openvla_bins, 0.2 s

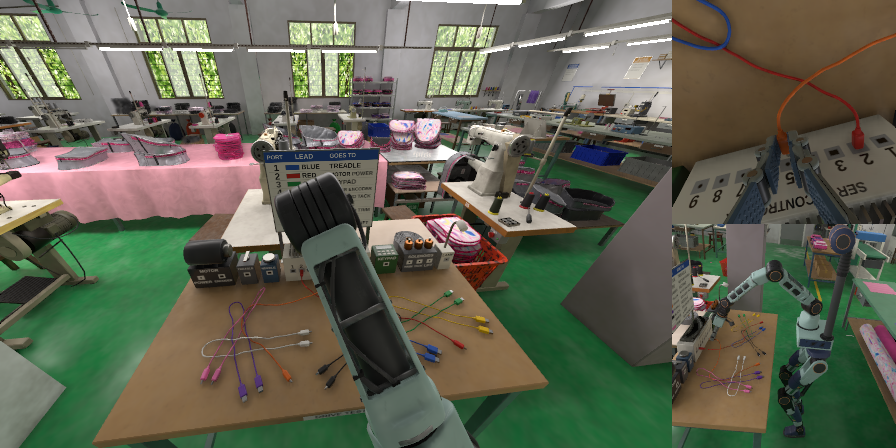R -36 199 883, -4 60 80, -99 5 -9, 13. Base. Head -6 32. Camera 724, 0 -85 -53

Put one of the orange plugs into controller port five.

130 125 139 128 128 128 1 128 128 128 128 128
